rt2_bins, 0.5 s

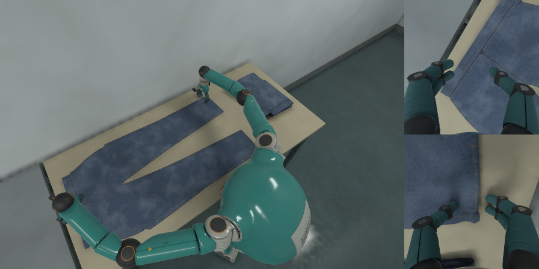R 625 -504 19, 1 0 -100, 92 -40 1, 51, tips 0 -34 146, 12 33 147, -12 33 147. L 688 482 133, 35 4 -94, 12 -99 0, 65, tips 0 42 145, 12 -40 147, -12 -41 147. Base. Camera 67 431 1195, 28 -48 -83, -84 -54 3

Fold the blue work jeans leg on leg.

0 128 130 126 128 128 128 170 128 132 128 128 124 128 128 124 128 128 128 128 128 128 128 122 128 128 128 128 128 128 128 128 128 128 128 128
